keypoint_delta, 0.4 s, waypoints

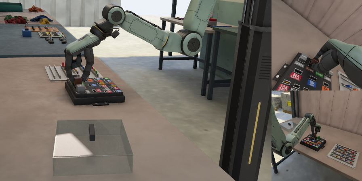R -193 339 1231, -3 100 -1, -96 -3 -28, 10, tips 19 36 148, 21 76 150, 9 54 76, -13 51 68. Base. Camera 1269, 2 29 96, 100 -6 0

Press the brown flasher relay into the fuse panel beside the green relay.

R502503501488501497507501503t501514496i502486496m500500500r500500500 B500500500
